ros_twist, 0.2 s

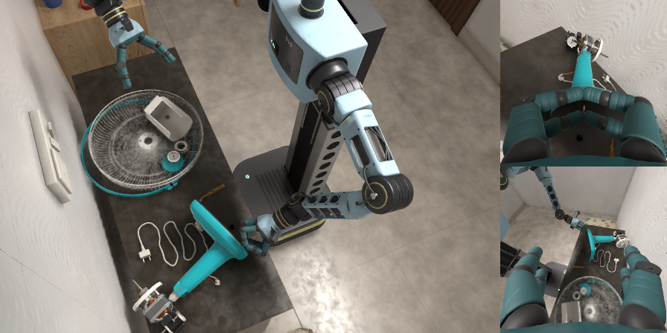R 506 -11 1330, -24 74 -63, 96 26 -5, 112, tips 19 -66 131, 19 66 131, -19 66 131, -19 -66 131. L 397 392 922, 85 4 -53, 39 -73 57, 0, tips 19 6 109, 19 -7 109, -19 -7 109, -19 7 109. Camera 596 772 2234, -22 -42 -88, -92 39 4

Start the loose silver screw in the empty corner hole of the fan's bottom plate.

right_twist: {linear: {x: 0.000, y: 0.000, z: 0.000}, angular: {x: 0.00, y: 0.00, z: 0.00}}
right_gripper: {position: 0.112}
right_thumb: {thumb_x: 0.000, thumb_y: 0.000, thumb_z: 0.000}
right_index: {index_x: 0.000, index_y: 0.000, index_z: 0.000}
right_middle: {middle_x: 0.000, middle_y: 0.000, middle_z: 0.000}
right_ring: {ring_x: 0.000, ring_y: 0.000, ring_z: 0.000}
left_twist: {linear: {x: 0.003, y: 0.003, z: 0.000}, angular: {x: 0.00, y: 0.00, z: 0.00}}
left_gripper: {position: 0.000}
left_thumb: {thumb_x: 0.000, thumb_y: 0.000, thumb_z: 0.000}
left_index: {index_x: 0.000, index_y: 0.000, index_z: 0.000}
left_middle: {middle_x: 0.000, middle_y: 0.000, middle_z: 0.000}
left_ring: {ring_x: 0.000, ring_y: 0.000, ring_z: 0.000}
